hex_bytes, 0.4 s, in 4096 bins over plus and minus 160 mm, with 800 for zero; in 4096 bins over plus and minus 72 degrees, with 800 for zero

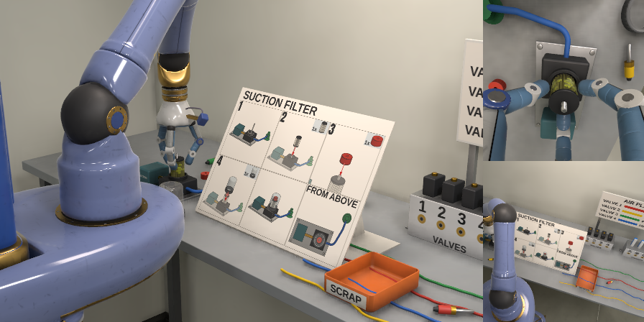R -158 543 1648, 0 100 -1, -95 -1 -32, 39, tips 0 -27 147, 24 14 147, -24 14 147. Base. Camera 1448, 0 31 95, 100 1 0

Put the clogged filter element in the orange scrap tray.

800800800800800800E598008398017D97E580285B7CC802800800800
